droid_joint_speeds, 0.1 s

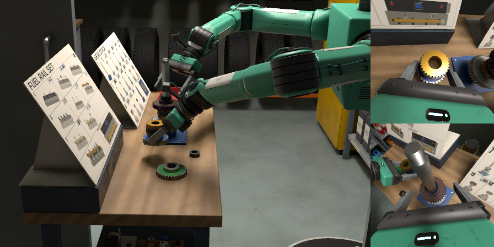R joints 91 21 -93 93 -111 47 32, 691 79 1047, 46 53 -71, 75 -66 0, 110. L joints 100 50 -119 105 44 -42 -109, 710 258 953, 69 -13 -71, -18 -98 0, 75. Torso joints 649. Camera 492 1648 1540, 9 -93 -36, -100 -10 1

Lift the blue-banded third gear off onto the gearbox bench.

[0.00, 0.00, 0.00, 0.00, -0.01, 0.00, 0.01, 0.00, -0.05, -0.01, 0.01, 0.00, -0.07, 0.00, 0.05, 0.41, 0.003]
